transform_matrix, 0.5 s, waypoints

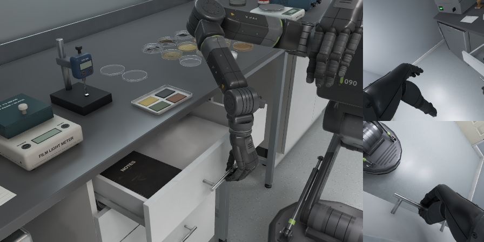R 459 -232 26, 6 -52 -85, 14 85 -51, 0, tips 14 38 123, 21 46 122, 4 46 123, -12 51 122, -28 59 110. L 540 -5 418, 0 0 -100, -100 0 0, 96, tips 15 12 123, 21 -106 124, 4 -106 125, -13 -107 122, -28 -104 102. Camera 1226 181 687, -69 -53 -50, -60 80 -3
right matrix: -0.989 0.138 0.057 0.459 0.090 0.851 -0.517 -0.232 -0.120 -0.506 -0.854 0.026; gripper: 0.000; thumb: 0.014 0.038 0.123; index: 0.021 0.046 0.122; middle: 0.004 0.046 0.123; ring: -0.012 0.051 0.122; little: -0.028 0.059 0.110
left matrix: -0.001 -1.000 -0.002 0.540 -1.000 0.001 0.003 -0.005 -0.003 0.002 -1.000 0.418; gripper: 0.096; thumb: 0.015 0.012 0.123; index: 0.021 -0.106 0.124; middle: 0.004 -0.106 0.125; ring: -0.013 -0.107 0.122; little: -0.028 -0.104 0.102

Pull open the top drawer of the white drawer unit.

right matrix: -0.988 0.147 0.057 0.459 0.121 0.940 -0.319 -0.116 -0.100 -0.308 -0.946 0.027; thumb: 0.019 0.067 0.110; index: 0.020 0.035 0.117; middle: 0.005 0.041 0.121; ring: -0.012 0.047 0.120; little: -0.027 0.053 0.108
left matrix: -0.001 -1.000 -0.001 0.540 -1.000 0.001 0.001 -0.005 -0.001 0.001 -1.000 0.419
